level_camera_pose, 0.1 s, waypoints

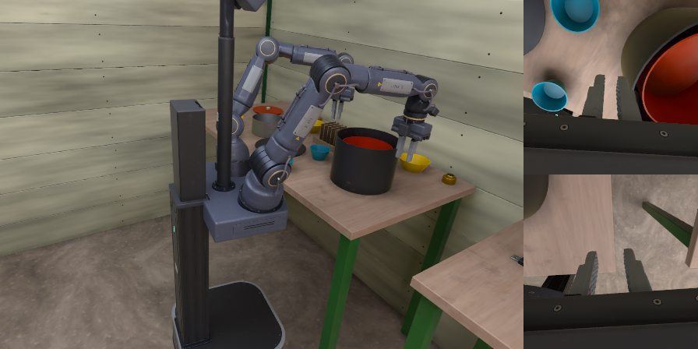R 496 436 1083, 0 100 0, 55 0 -83, 30. L 348 433 1494, 1 100 -1, 85 -1 -53, 13. Base. Camera 681, 3 44 90, 100 -6 0
R624609521500600500555500417030 L587608623501600499585499447013 B500500500

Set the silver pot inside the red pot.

L572611648501600500585499447013 B500499500
